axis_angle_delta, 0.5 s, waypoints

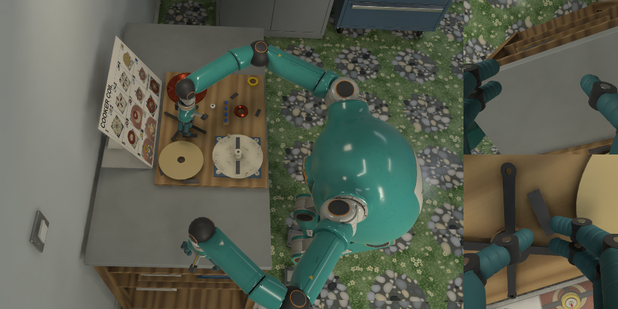R 623 -155 63, 0 1 -100, 23 97 1, 14, tips 0 -15 143, 12 16 145, -12 15 145. L 475 374 150, 0 0 -100, 97 -26 0, 77, tips 0 48 146, 12 -46 147, -12 -46 147. Base. Camera 383 821 1552, 3 -51 -86, -99 -14 4

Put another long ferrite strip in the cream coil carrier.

right position: -0.3 0.5 -0.9; rotation: 0.00 -0.01 1.00 20.7; gripper: 2.0; thumb: 0.0 -0.4 0.3; index: 0.0 0.2 0.2; middle: 0.0 0.3 0.2
left position: 0.0 0.0 0.1; gripper: 7.7; thumb: 0.0 0.0 0.0; index: 0.0 0.0 0.0; middle: 0.0 0.0 0.0
base: 0.0 0.0 0.0
